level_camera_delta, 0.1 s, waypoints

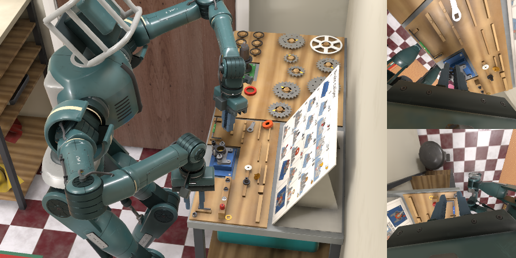R -63 1316 1159, 0 100 0, -100 0 1, 26. L 39 1338 1495, -10 99 -10, 57 -3 -82, 12. Base. Camera 1428, -3 67 74, 100 5 0

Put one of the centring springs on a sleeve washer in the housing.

R500500500 L487510465496471510495 B500500500
